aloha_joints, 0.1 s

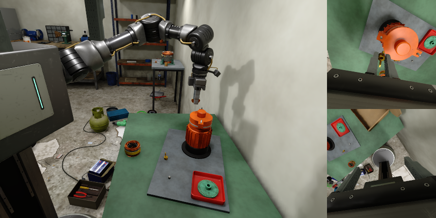R joints 167 -6 -147 82 -25 84 -171, 453 -64 1354, 0 0 -100, 0 -100 0, 110. L joints 131 55 -138 83 -80 24 132, 502 550 1037, 0 -1 -100, 37 -93 0, 17. Torso joints 719. Base. Camera 647 -216 1372, -33 83 -45, 92 39 4
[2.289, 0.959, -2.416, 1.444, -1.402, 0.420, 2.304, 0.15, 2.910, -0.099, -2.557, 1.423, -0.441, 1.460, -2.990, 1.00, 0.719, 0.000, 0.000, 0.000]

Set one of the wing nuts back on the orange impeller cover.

[2.197, 0.901, -2.430, 1.266, -1.357, 0.457, 2.220, 0.00, 2.911, -0.099, -2.556, 1.423, -0.442, 1.461, -2.989, 1.00, 0.719, 0.000, 0.000, 0.000]
